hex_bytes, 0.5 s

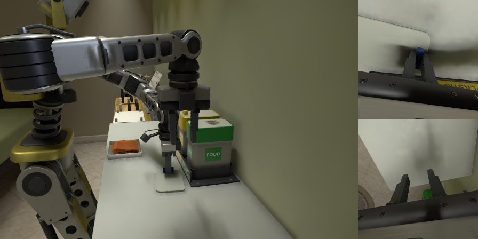R 10 205 567, 0 100 0, 98 0 20, 38. L -40 435 863, 0 100 0, -11 0 99, 12. Base. Camera 457, 0 27 96, 100 0 0

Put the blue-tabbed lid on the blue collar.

800800800800800800A7C8B48BD58D7FC7FC5DEFFF800800800
